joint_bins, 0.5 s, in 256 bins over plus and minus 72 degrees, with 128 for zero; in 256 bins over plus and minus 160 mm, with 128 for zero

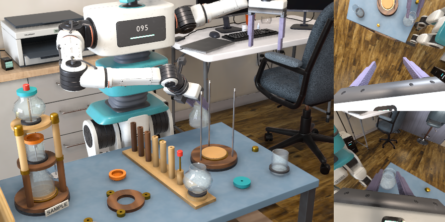R joints 79 22 -90 95 -60 54 -59, 356 119 132, -34 68 -65, 89 46 1, 47. L joints 127 67 -98 98 -71 114 -26, 400 380 329, 0 0 -100, -87 -50 0, 100. Torso joints 392. Base. Camera 1709 -756 779, -81 44 -39, 49 87 -2

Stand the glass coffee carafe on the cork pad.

147 128 139 130 141 140 142 76 127 129 128 129 128 127 128 199 132 128 128 128
